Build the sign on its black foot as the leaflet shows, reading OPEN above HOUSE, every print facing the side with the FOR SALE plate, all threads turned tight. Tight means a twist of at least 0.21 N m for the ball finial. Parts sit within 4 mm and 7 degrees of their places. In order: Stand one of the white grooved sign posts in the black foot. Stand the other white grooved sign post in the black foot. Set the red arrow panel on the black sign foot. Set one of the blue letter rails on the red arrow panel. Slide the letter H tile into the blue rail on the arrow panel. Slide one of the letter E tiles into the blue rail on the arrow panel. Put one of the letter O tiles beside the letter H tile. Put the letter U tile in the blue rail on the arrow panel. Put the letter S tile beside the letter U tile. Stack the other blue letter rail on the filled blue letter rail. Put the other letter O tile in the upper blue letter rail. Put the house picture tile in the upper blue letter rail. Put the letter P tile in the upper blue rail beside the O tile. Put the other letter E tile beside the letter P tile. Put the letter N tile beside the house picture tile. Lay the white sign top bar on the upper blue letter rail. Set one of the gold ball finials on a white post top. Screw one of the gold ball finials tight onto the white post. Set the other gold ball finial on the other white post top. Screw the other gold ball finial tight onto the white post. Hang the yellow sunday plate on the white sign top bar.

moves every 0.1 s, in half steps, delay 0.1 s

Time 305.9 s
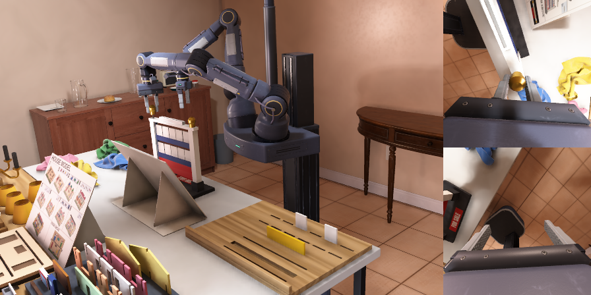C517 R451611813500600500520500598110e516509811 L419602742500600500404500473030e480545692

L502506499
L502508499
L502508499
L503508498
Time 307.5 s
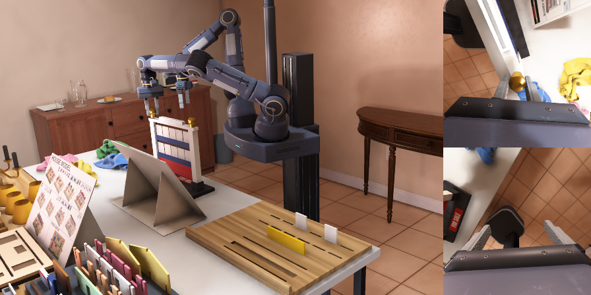C517 R451611813500600500520500598110e516509811 L419605742500600500403500476030e479546691

L503502498501584502500
L503502498501598502500
L502502499500604500500
L502502499500604500500
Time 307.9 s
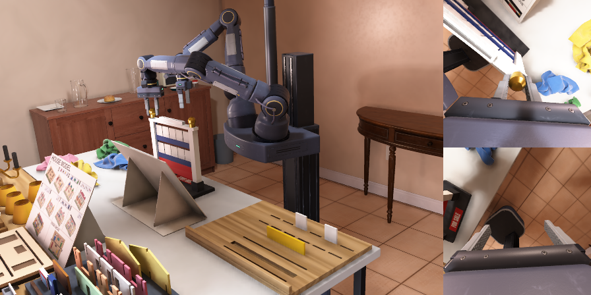C517 R451611813500600500520500598110e516509811 L419605742500600500408500539031e478548690

L503502498500606500500
L503502498500606500500
L502502499500604500500
L502502499501604502500
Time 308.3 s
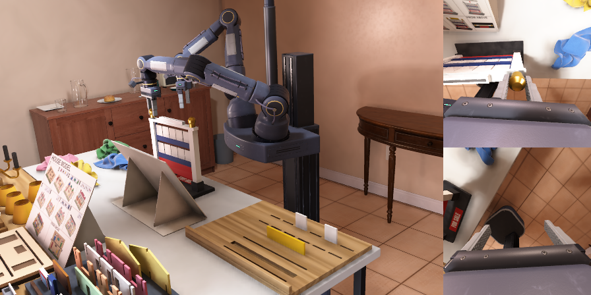C517 R451611813500600500520500598110e516509811 L419605742500600500462500592031e476550688

L502502499501604502500
L502502499501606502500
L500502500500604500500
L500502500500606500500
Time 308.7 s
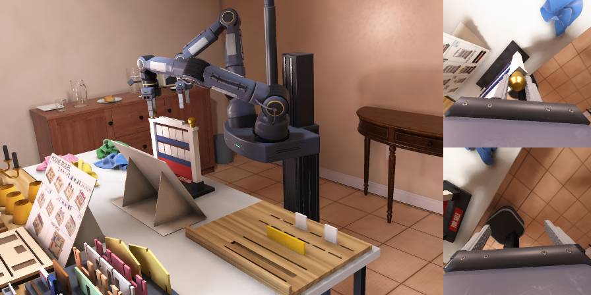C517 R451611813500600500520500598110e516509811 L419605742500600500537500593031e475553687

L501502502501606502500
L503502501501602502500
L503502501500604500500
L503502501500606500500
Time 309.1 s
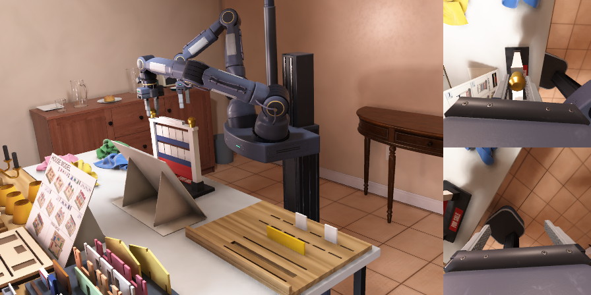C517 R451611813500600500520500598110e516509811 L419605742500600500592500540031e474555686

L503502501500604500500
L503502501501604502500
L503502501501604502500
L503502501500604500500
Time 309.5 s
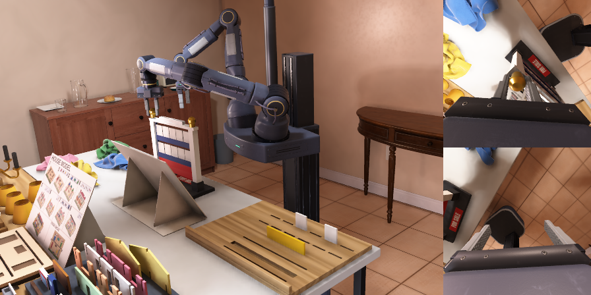C517 R451611813500600500520500598110e516509811 L419606742500600500593501464031e474556686

L503502501498604501500
L504502500498604501500
L503502498500606500500
L503502498500604500500
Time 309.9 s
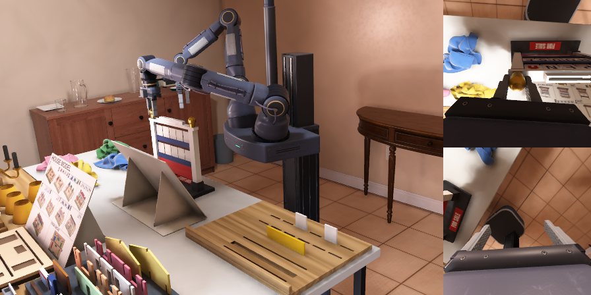C517 R451611813500600500520500598110e516509811 L419606742499600500541500409031e473558686

L504502500500596500500
L504502500498584501500
L503502498498560501500
L503502498500536500511
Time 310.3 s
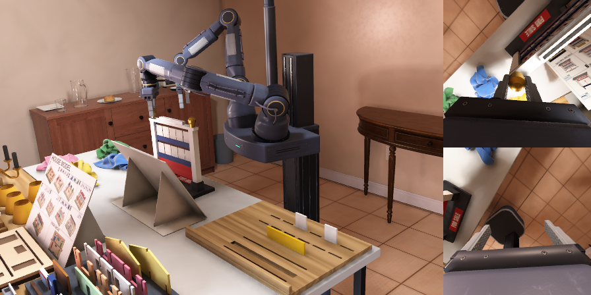C517 R451611813500600500520500598110e516509811 L419606742499600500476500403031e473559685

hold
L503502498500498500500
L503502498499468498500
L503502498499440498500
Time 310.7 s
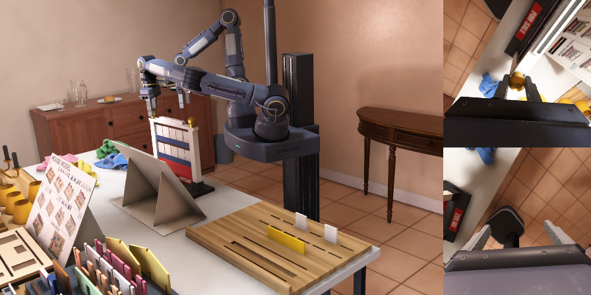C517 R451611813500600500520500598110e516509811 L419606742500600500470500405038e473559686

L503498501500416500500
L502498499501400502500
L503498498501394502500
L503498498500392500500
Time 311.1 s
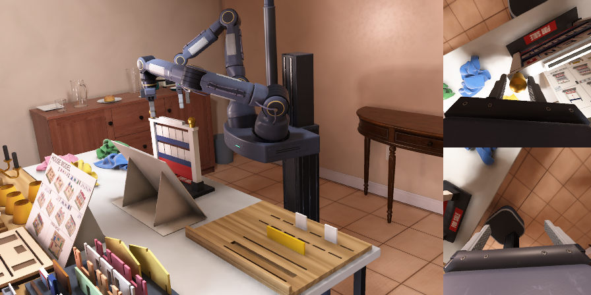C517 R451611813500600500520500598110e516509811 L419606742500600500535500406042e473558686

L503498498502392499500
L502498499502392499500
L503498498500392500500
L504498500500392500500
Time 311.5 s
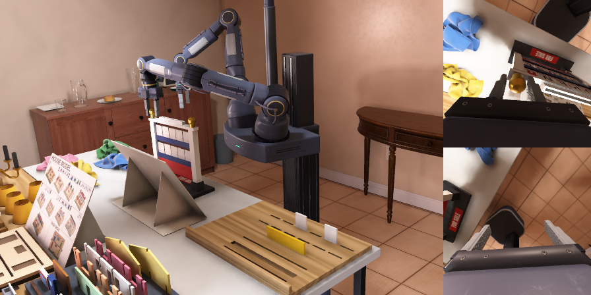C517 R451611813500600500520500598110e516509811 L419606742500600500592500460042e474556686

L503498498500390500500
L502498499500390500500
L502498499501390502500
L502498499501392502500
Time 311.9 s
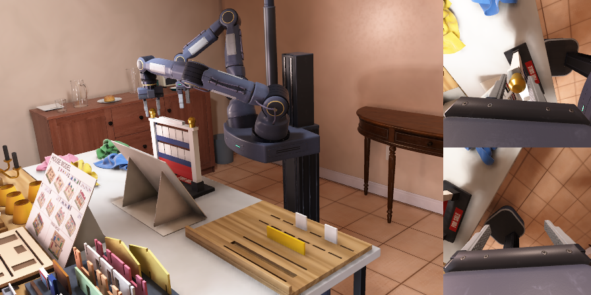C517 R451611813500600500520500598110e516509811 L419606742500600500592500540042e475554687

L503498498500392500500
L503498498500392500500
L504498500500392500500
L503498498500390500500
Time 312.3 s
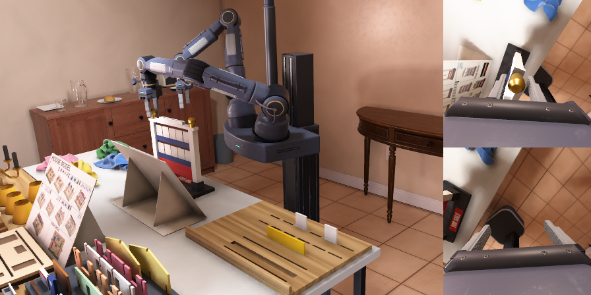C517 R451611813500600500520500598110e516509811 L419606742500600500533500594042e476552688

L502498499501394502500
L502498499501392502500
L503498498502392499500
L503498498502394499500
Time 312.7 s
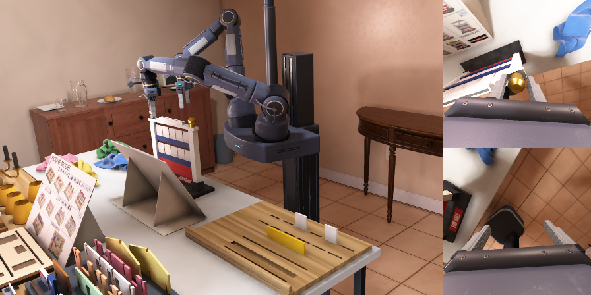C517 R451611813500600500520500598110e516509811 L419606742500600500454500589042e477550688

L503498498500392500500
L503500498500392500500
L503500501500392500500
L502498499500392500500
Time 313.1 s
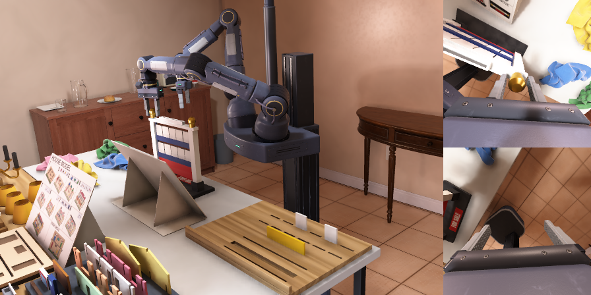C517 R451611813500600500520500598110e516509811 L419606742500600500404500528042e478547690

L503496498500402500500
L503498498502414499488
L503498498500438500500
L502498499500462500500
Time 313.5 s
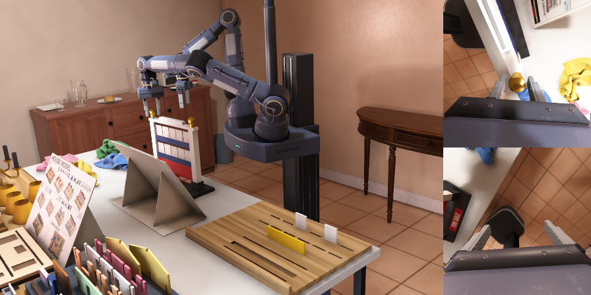C517 R451611813500600500520500598110e516509811 L419606742500600500408500460042e479545691

L502498499500482500500
hold
hold
hold
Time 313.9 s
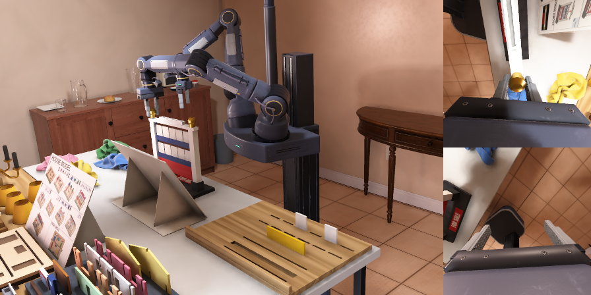C517 R451611813500600500520500598110e516509811 L419606742500600500414500449031e479545691

hold
L504500500500532500500
L504500500500566500500
L503500498500590500500
L503500498500602500500
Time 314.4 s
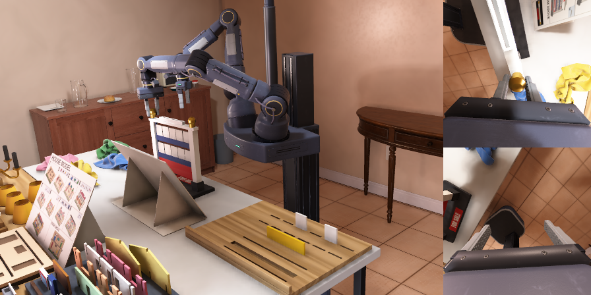C517 R451611813500600500520500598110e516509811 L419606742500600500402500479031e479547691

L503500498500610500500
L502500499501610502500
L502500499501606502500
L503500498500610500500
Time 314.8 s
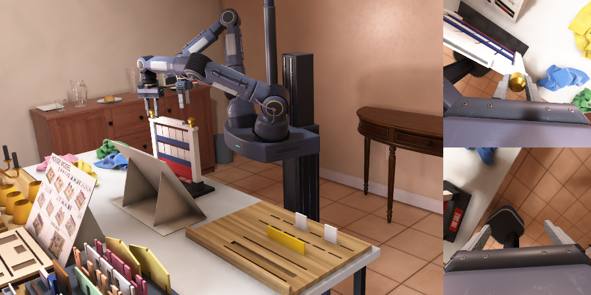C517 R451611813500600500520500598110e516509811 L419606742500600500417499556031e477549689

L503500498498608501500
L502500499500608500500
L502500499500608500500
L502500499501608502500
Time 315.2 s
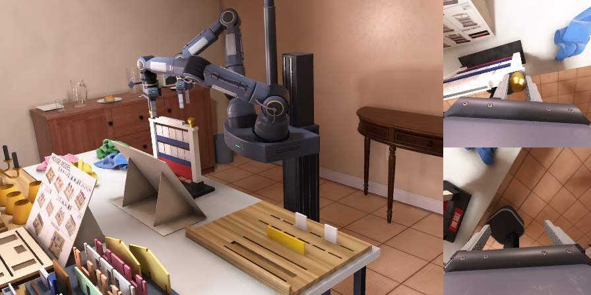C517 R451611813500600500520500598110e516509811 L419606742500600500484500599031e476552688

L502500499501608502500
L502500499500610500500
L502500499500608500500
L503500501501608502500
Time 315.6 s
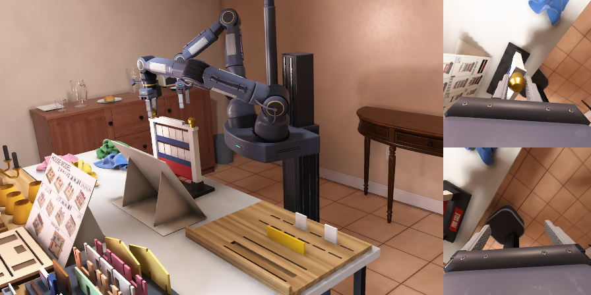C517 R451611813500600500520500598110e516509811 L419606742500600500560500580031e475554687

L503500501501610502500
L503500501500608500500
L503500501500608500500
L503500501500610500500
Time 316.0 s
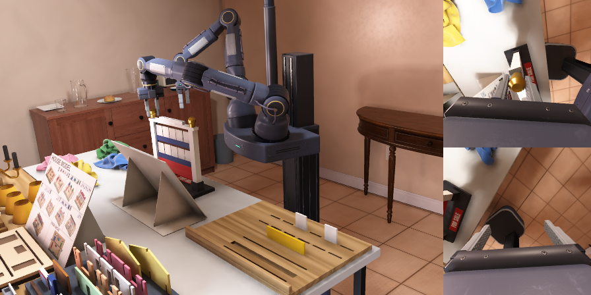C517 R451611813500600500520500598110e516509811 L419606742500600500599500511031e474556686

L502500499501610502500
L502500499501608502500
L502500499498610501500
L504500500498610501500
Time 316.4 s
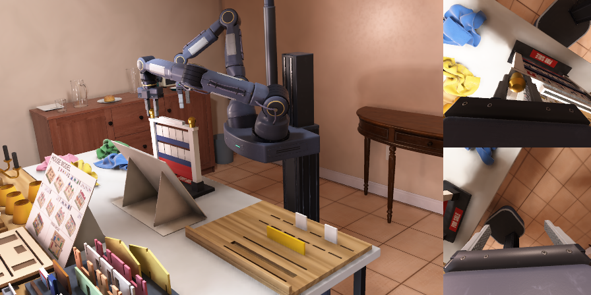C517 R451611813500600500520500598110e516509811 L419606742500600500576501435031e473558686

L504498500500610500500
L503498498500606500500
L502500499500600500500
L503500498500586500500
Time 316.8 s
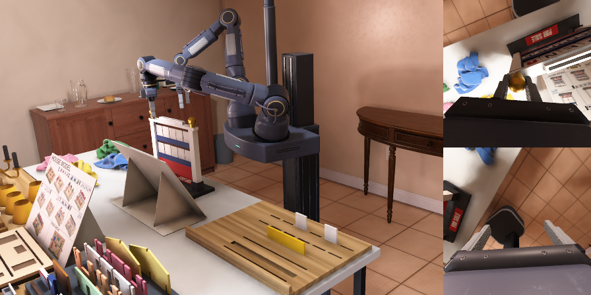C517 R451611813500600500520500598110e516509811 L419606742500600500506500400031e473559686

L503498498500564500500
L502498499500536500511
hold
L504498500500496500500
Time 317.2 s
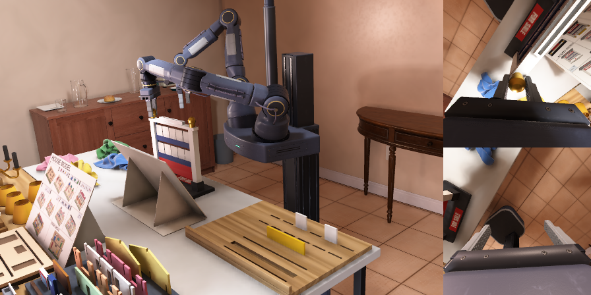C517 R451611813500600500520500598110e516509811 L419606742500600500466500406032e472560686

L504498500500468500500
L503498498501440502500
L502498499501416502500
L503500498500398500500
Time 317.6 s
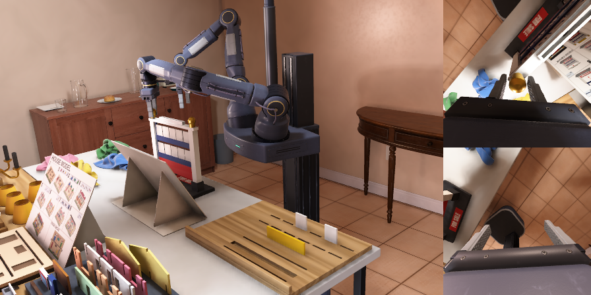C517 R451611813500600500520500598110e516509811 L419606742500600501496501400042e473559685

L503498498500392500500
L502498499500390500500
L502498499502394499500
L503498498502394499500
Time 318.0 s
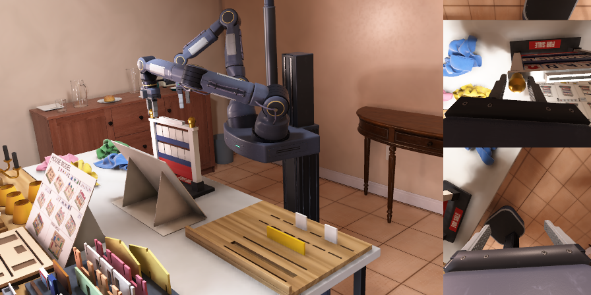C517 R451611813500600500520500598110e516509811 L419606742500600500569500428042e473557686

L503498498500392500500
L503498498500392500500
L502498499500390500500
L502498499500390500500
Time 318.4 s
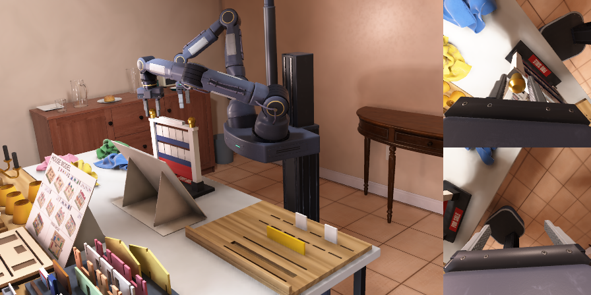C517 R451611813500600500520500598110e516509811 L419606742500600500600500500042e474555687

L503498498501390502500
L503498498501392502500
L503498498500392500500
L503498501500392500500
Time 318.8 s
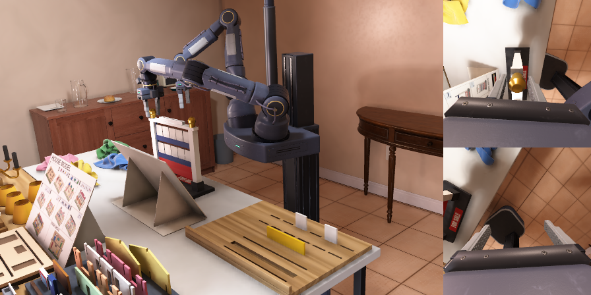C517 R451611813500600500520500598110e516509811 L419606742500600500568500573042e475553687

L503498501500390500500
L503498498500392500500
L503498498502394499500
L503498498500390500500
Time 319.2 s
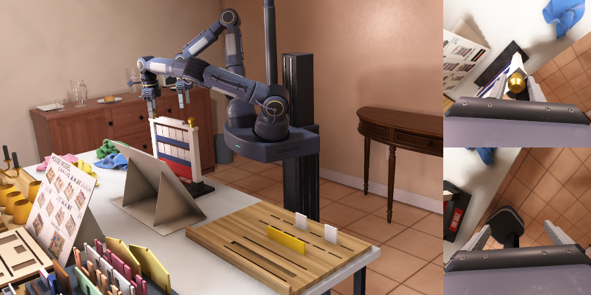C517 R451611813500600500520500598110e516509811 L419606742500600500494500600042e476551688

L502498499500392500500
L502498499501392502500
L502498496500392500500
L503498498500392500500
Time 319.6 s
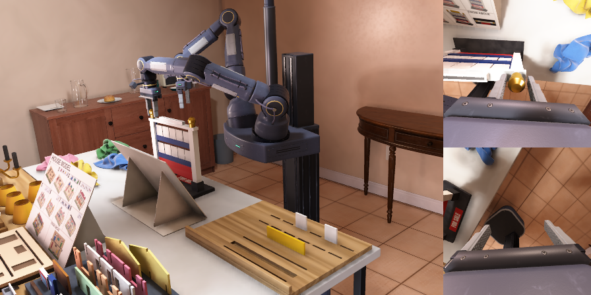C517 R451611813500600500520500598110e516509811 L419606742500600500423500564042e477549689

L504500500500392500500
L504498500500394500500
L502498499500402500500
L502498499500412500487
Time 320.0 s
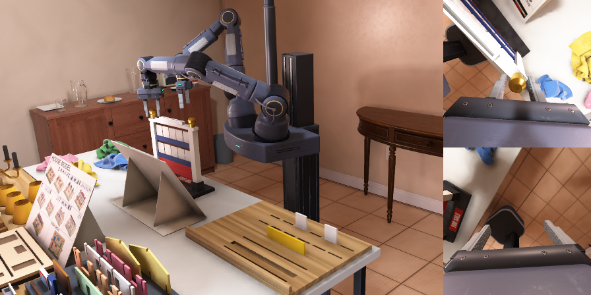C517 R451611813500600500520500598110e516509811 L419606742500600500401500489042e479546691

L503498498500438500500
L503498498503464501500
L503498498501484502500
hold
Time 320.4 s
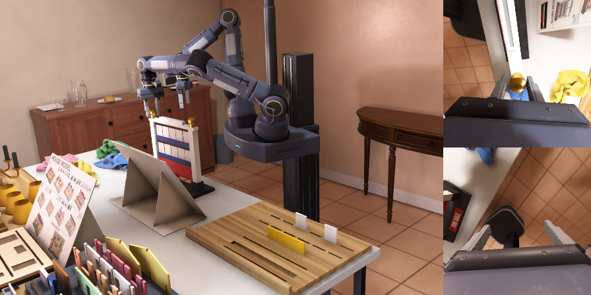C517 R451611813500600500520500598110e516509811 L419606742500600500413500450031e479545691

L502498499500500500500
hold
hold
hold
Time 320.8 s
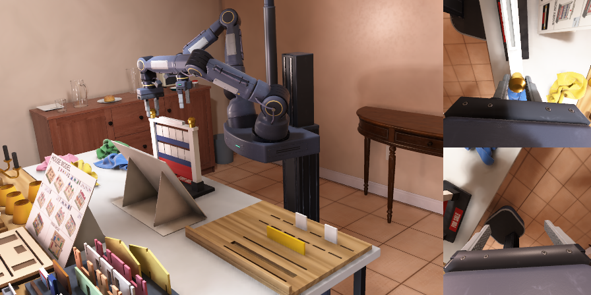C517 R451611813500600500520500598110e516509811 L419606742500600500414500450031e479545691

L504498500500532500500
L504498500500566500500
L503498498500588500500
L503500498500600500500
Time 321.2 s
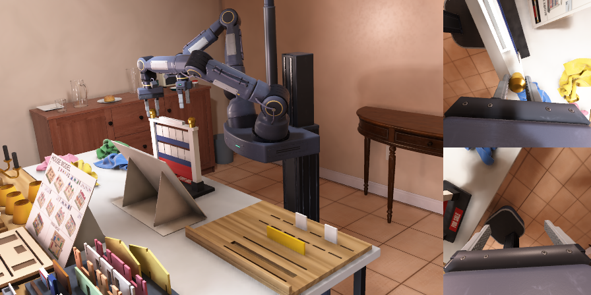C517 R451611813500600500520500598110e516509811 L419606742500600500401500489031e478547690

L503500498500606500500
L502500499498608501500
L502500499499608503500
L503500498500610500500
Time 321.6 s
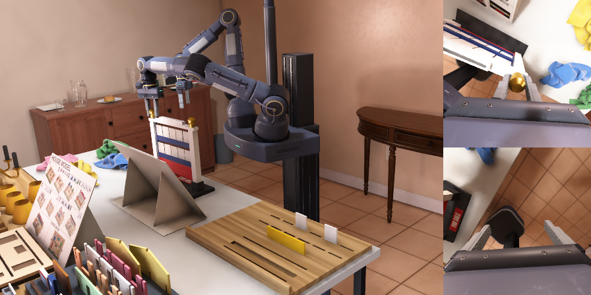C517 R451611813500600500520500598110e516509811 L419606742500600500423500564031e477549689

L503500498500610500500
L502498499500608500500
L502498499500608500500
L502498499501606502500
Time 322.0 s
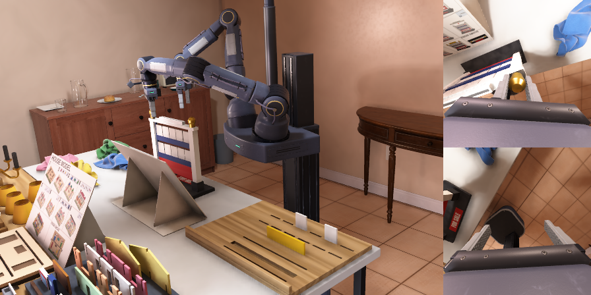C517 R451611813500600500520500598110e516509811 L419606742500600500494500600031e476552688

L502500499501610502500
L502500499500608500500
L503500501500610500500
L503500501500610500500
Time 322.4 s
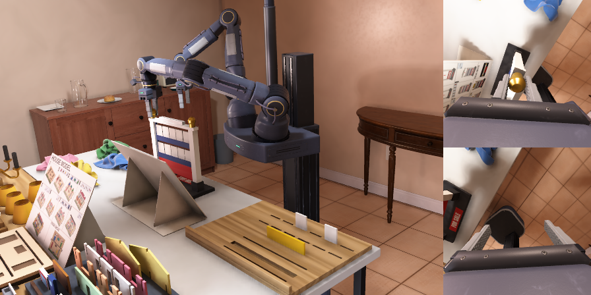C517 R451611813500600500520500598110e516509811 L419607742500600500569500572031e475554687

L502500499500608500500
L503500501501606502500
L503500501501610502500
L502500499500610500500
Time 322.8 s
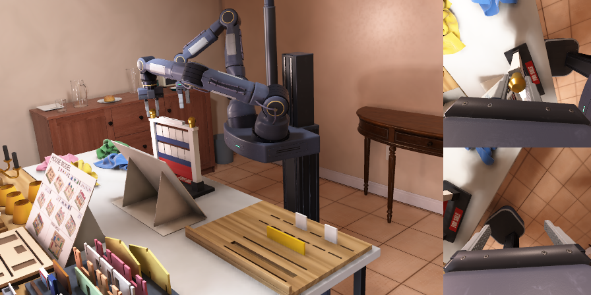C517 R451611813500600500520500598110e516509811 L419607742500600500600500500031e474556686

L502500499500608500500
L504500500500606500500
L504500500500608500500
L502500499500608500500
